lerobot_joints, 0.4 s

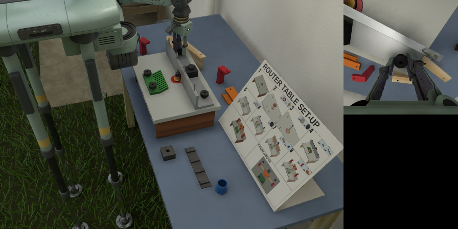R joints -92 99 67 136 67 98 106, 511 112 164, 1 0 -100, -43 90 0, 31. Torso joints 612. Base. Camera 89 -1094 1030, 21 67 -71, 95 -30 1
{"j1.pos": -91.6, "j2.pos": 99.2, "j3.pos": 67.2, "j4.pos": 136.0, "j5.pos": 67.2, "j6.pos": 98.4, "j7.pos": 106.4, "grip.pos": 26, "t1.pos": 612.3, "forward.pos": 0.0, "left.pos": 0.0, "turn_left.pos": 0.0}

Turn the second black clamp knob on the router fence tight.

{"j1.pos": -91.8, "j2.pos": 99.3, "j3.pos": 67.2, "j4.pos": 136.1, "j5.pos": 67.1, "j6.pos": 98.3, "j7.pos": 105.5, "grip.pos": 35, "t1.pos": 612.2, "forward.pos": -0.1, "left.pos": -0.2, "turn_left.pos": 0.0}
